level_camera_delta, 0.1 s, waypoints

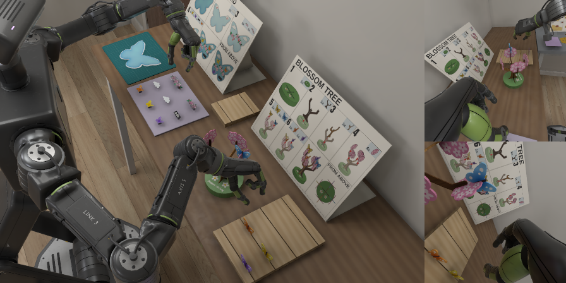R 104 963 643, 39 80 -45, 83 -10 55, 20, tips 15 23 124, 15 71 125, 6 44 74, -10 41 66, -22 38 60. L -102 891 1077, -26 88 -39, -86 -3 50, 29, tips 15 -17 124, 15 -77 126, 6 -43 74, -10 -40 66, -21 -39 59. Base. Camera 1144, 0 76 65, 100 0 0

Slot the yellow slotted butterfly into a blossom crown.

R513558461504510503499t500500500i501500500m500500500r500500500l500500500 L500500500500500501501t500500500i500500500m500500499r500499499l500500500 B500500500
